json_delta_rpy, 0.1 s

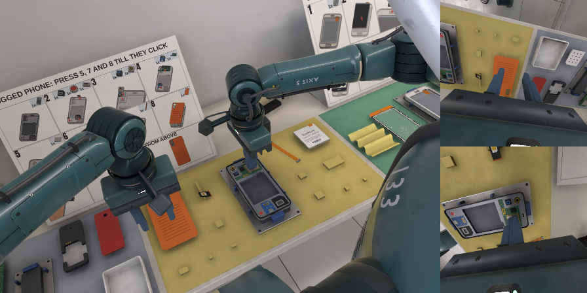R 481 -15 864, 0 0 -100, 100 -6 0, 0. L 410 223 932, 0 0 -100, 9 100 0, 39. Base. Camera 39 223 1422, 66 -26 -70, -47 -87 -13

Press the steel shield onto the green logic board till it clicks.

{"right": {"position": {"x": 0.0, "y": 0.6, "z": -1.4}, "grip": 0.04}}
